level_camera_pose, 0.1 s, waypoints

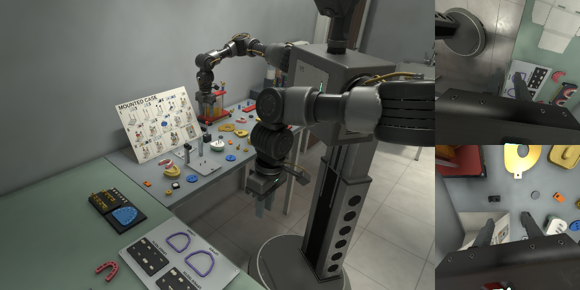R -65 625 1450, 0 100 -1, 84 0 -53, 58. L 121 503 542, 0 100 0, -70 0 -72, 28. Base. Camera 755, 0 50 87, 100 0 0
R484656613500600499584500447058 L530626385500600500430500428028 B500500500

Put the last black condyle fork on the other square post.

R480667622500600500572500431058 L530626385500600500430500429028 B500500499
